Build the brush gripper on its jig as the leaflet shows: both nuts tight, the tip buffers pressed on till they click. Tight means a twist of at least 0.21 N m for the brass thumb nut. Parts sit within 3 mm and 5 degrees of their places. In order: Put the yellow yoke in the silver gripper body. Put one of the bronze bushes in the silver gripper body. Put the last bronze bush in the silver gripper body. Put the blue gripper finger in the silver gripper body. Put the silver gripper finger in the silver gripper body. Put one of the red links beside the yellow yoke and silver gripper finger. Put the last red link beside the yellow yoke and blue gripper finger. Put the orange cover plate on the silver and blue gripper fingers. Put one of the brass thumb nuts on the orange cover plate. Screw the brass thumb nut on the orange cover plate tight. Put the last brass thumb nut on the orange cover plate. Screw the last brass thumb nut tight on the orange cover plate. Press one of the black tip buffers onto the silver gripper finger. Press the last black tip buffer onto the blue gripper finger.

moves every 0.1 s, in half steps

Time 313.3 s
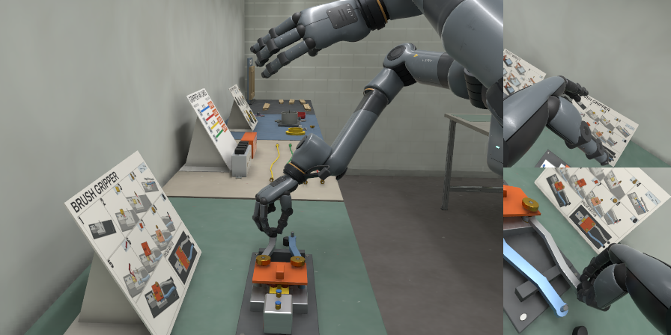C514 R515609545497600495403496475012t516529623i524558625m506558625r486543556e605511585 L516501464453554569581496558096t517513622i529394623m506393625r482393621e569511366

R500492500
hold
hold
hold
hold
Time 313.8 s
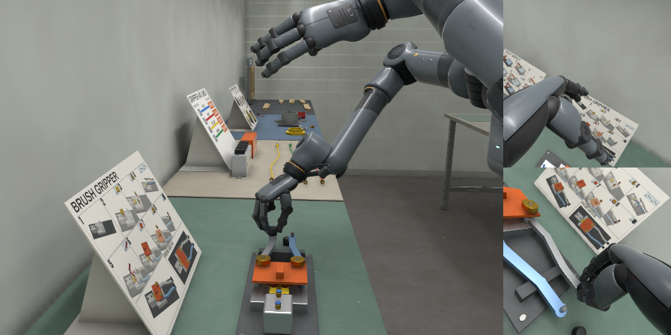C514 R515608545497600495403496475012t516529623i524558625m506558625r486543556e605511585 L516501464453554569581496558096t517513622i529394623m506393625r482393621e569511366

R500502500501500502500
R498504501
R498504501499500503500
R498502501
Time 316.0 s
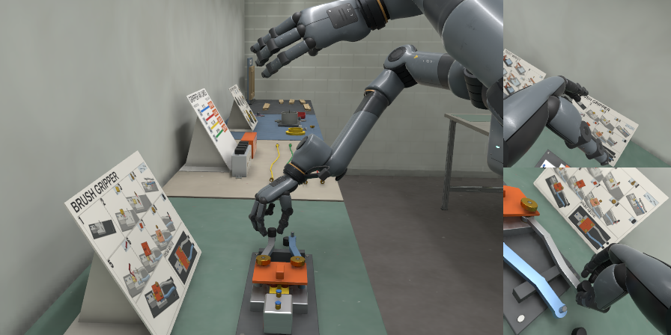C514 R514609545495600495403494475027t517525624i525569625m506569625r487540566e605512586 L516501464453554569581496558096t517513622i529394623m506393625r482393621e569511366

R500484500
R499470504502500499500t500498500i500502500m500502500
R492468521503500501500t500497500i500503500m500503500
R484474543503500501500
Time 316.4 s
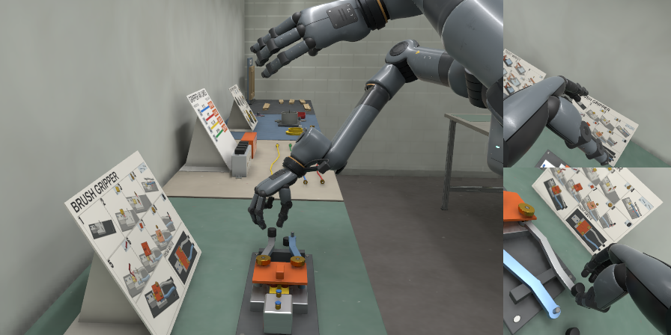C514 R513604547495600496403494475030t517524624i526570625m506570625r487540567e606509586 L516501464453554569581496558096t517513622i529394623m506393625r482393621e569511366

R488484567504500501500e501470496
R503492575506500498500
R537506549505500496500
R568518514504500494500
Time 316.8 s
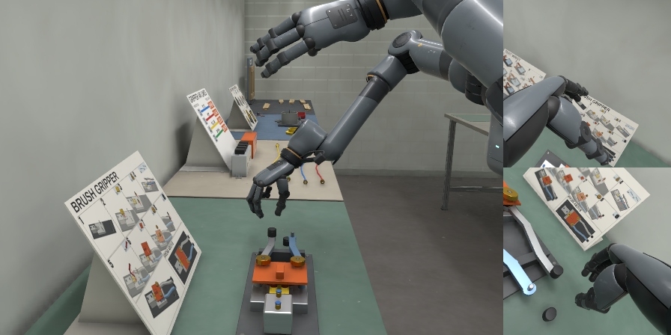C514 R515603559496600499403495474033t517522624i526572625m506572625r487540567e609503586 L516501465453554569581496558096t517513622i529394623m506393625r482393621e569510366

R566532498504500492500
R544538492500500494500
R522540495
R506532498
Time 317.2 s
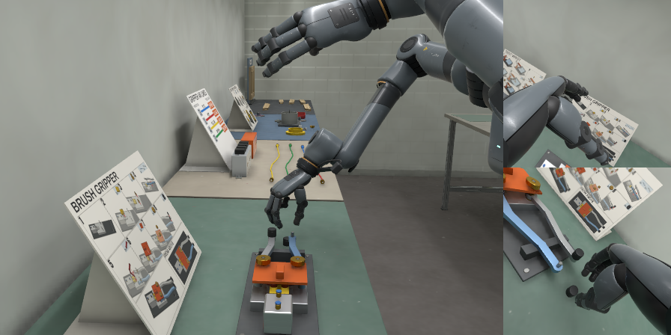C514 R526610559500600500403500474033t517522624i526572625m506572625r487540567e613506587 L517501464453554569581496558096t517513622i529394623m506393625r482393621e569510366

R500518500
hold
R501498497500500500500
hold
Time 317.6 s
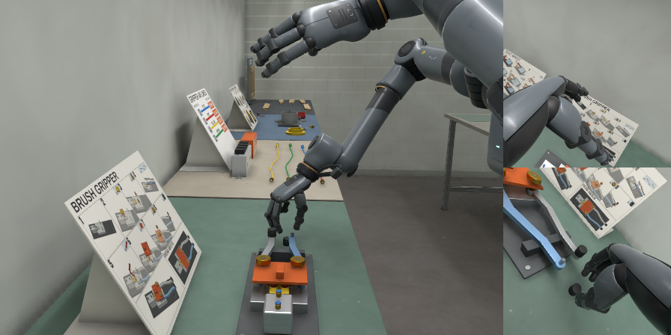C514 R526613559500600500403500474033t517522624i526572625m506572625r487540567e613508588 L516501464453554569581496558096t517513622i529394623m506393625r482393621e569510366

hold
R500506500
R499512498
R501518497
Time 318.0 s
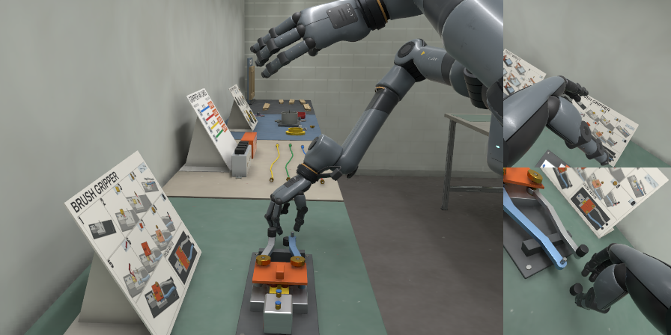C514 R526614558500600500403500474033t517522624i526572625m506572625r487540567e612509588 L516501464453554569581496558096t517513622i529394623m506393625r482393621e569510366

R501520497
R502522499
R500520500
R500516500
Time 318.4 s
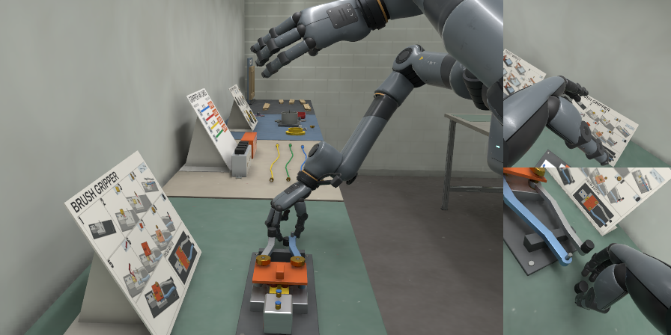C514 R526618558500600500403500474033t517522624i526572625m506572625r487540567e612513588 L516501464453554569581496558096t517513622i529394623m506393625r482393621e569510366

R499514498
R500510500
R500506500
R500502500
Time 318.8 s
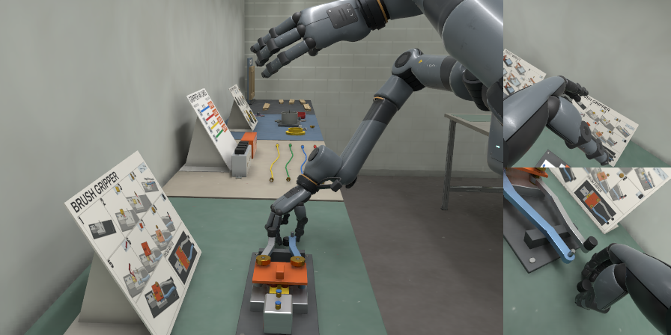C514 R526621558500600500403500474033t517522624i526572625m506572625r487540567e611515588 L516501464453554569581496558096t517513622i529394623m506393625r482393621e569510366

hold
R500500500
Rt500505500i500496500m500497500
Rt500507500i499494500m500494500
Rt500507500
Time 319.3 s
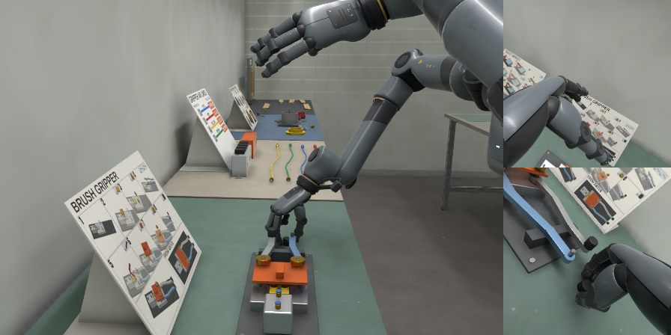C514 R526621558500600500403500474026t517526624i525568625m506569625r487540567e611515588 L516501464453554569581496558096t517513622i529394623m506393625r482393621e569510366

Rt500505500i499494500m500494500
Rt500505500i499494500m500494500
Rt500505500i499494500m500494500
Rt500502499i500498499m500499499
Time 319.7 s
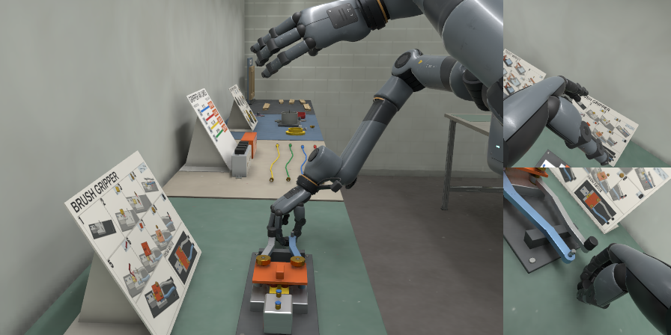C514 R526621558500600500403500474016t517530624i525562625m506563625r487540567e611515588 L516501464453554569581496558096t517513622i529394623m506393625r482393621e569510366

Rt501511496i500495498m500496497r500500499
Rt502521492i499491496m500491495r500500497
Rt503527490i499487496m500488495
Rr500500497
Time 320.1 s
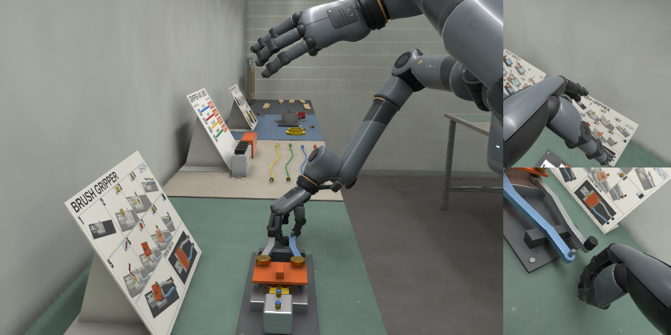C514 R526621558500600500403500474013t516533623i525562624m506563624r487540564e611515588 L516501464453554569581496558096t517513622i529394623m506393625r482393621e569510366

Rt503517494i499491497m500491496r500500497
Rt503516495m500491496r500500497
R500498500r500500497
R500486500r500500497
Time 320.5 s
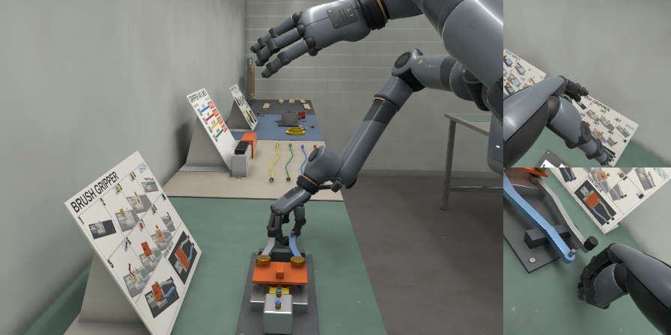C514 R526621558500600500403500474013t517533623i525562625m506563624r487540561e611515588 L516501464453554569581496558096t517513622i529394623m506393625r482393621e569510366

R500470500
R495450497500496500500r500501498
R488436495500492500500
R472430484502486499500t502518494r500501499
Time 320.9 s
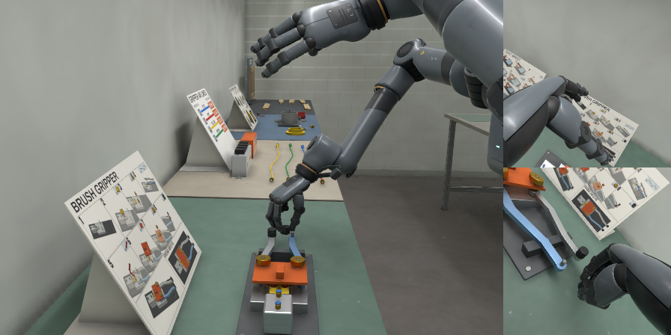C514 R525613558500600500404500473013t517533623i525561624m506562624r487541558e612507587 L516501465453554569581496558096t517513622i529394623m506393625r482393621e569510366

R458434474501480497500t502517494r500501499e465442477
R469452457501476497500t502519493i499490496m500490496r500501499e471462482
R498476440501476497500t503522492i499489496m500489496r500501499e485488492
R527492447500480500500r500501499e510506505
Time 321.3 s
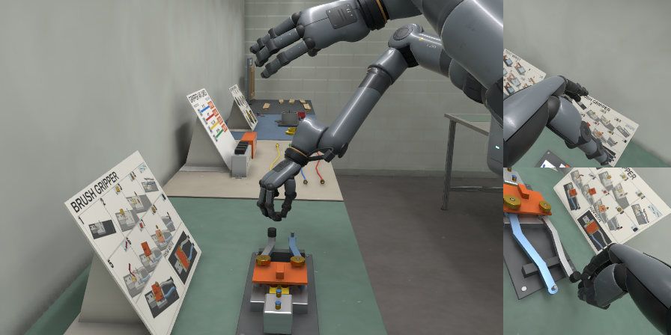C514 R519601549500600500410500457013t516533623i525561624m506562624r487542557e607499584 L516501464453554569581496558096t517513622i529394623m506393625r482393621e569511366

R550504467500486500500t502517495i499491498m500491497e531512513
R546514485500492500500t503519493i499490497m500490496
R525520494t502516494i499491497m500491496
R510516497
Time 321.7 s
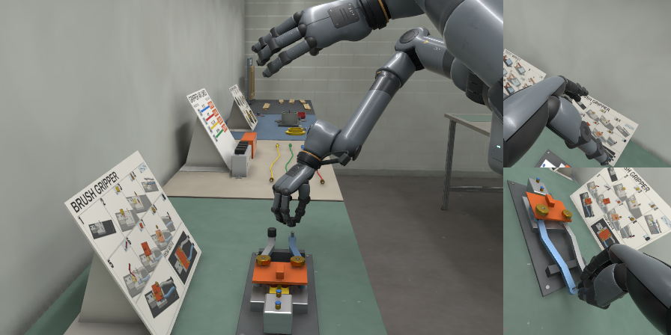C514 R527603544500600501413500451013t516533623i525561625m506563625r486543556e611502586 L517501465453554569581496558096t517513622i529394623m506393625r482393621e569511366

hold
hold
R502500499
hold
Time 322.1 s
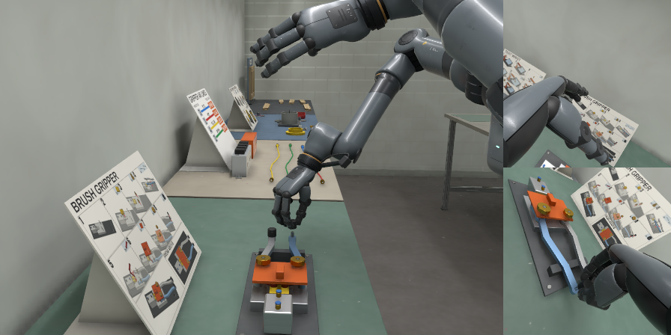C514 R527604544500600500413500451013t516532623i525561624m506562624r486543556e611502586 L516501464453554569581496558096t517513622i529394623m506393625r482393621e569511366

hold
R499504498497500503500
R499506498496500506500
R501506497496500508500t503518494
